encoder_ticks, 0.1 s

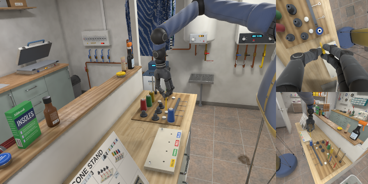R joints 108 47 -120 118 -75 8 1, 631 -291 1103, -10 -4 -99, -92 39 8, 0, tips 0 -10 176, 15 11 178, -15 6 176. Torso joints 888. Base. Camera 376 784 1600, 35 -85 -39, -94 -35 -7
3282,2583,687,3395,1200,2141,2065,0,0,-10,176,15,11,178,-15,6,176,888,0,0,2048

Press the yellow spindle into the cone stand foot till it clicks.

3253,2523,713,3413,1221,2129,2185,0,0,-5,174,15,5,176,-15,6,176,888,0,0,2048
